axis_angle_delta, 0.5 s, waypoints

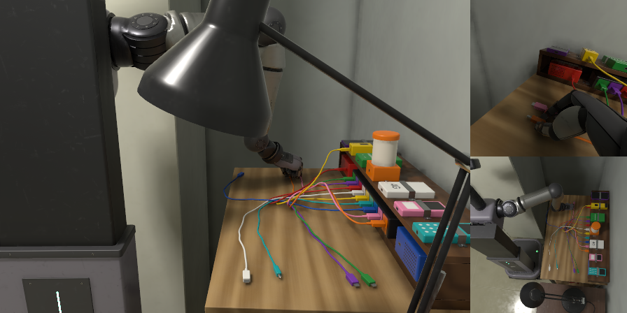R 317 -510 12, 58 -8 -81, -14 -99 0, 1, tips 14 28 105, 14 47 106, 5 36 63, -8 34 55. Base. Camera -808 -349 392, 96 1 -28, 0 -100 -1

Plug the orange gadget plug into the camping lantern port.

position: -0.1 -0.6 4.3; rotation: 0.39 0.91 -0.14 0.2; gripper: 0.0; thumb: 0.0 1.4 -0.5; index: 0.2 -1.4 -0.6; middle: 0.0 0.0 -0.3; ring: 0.0 0.0 -0.3
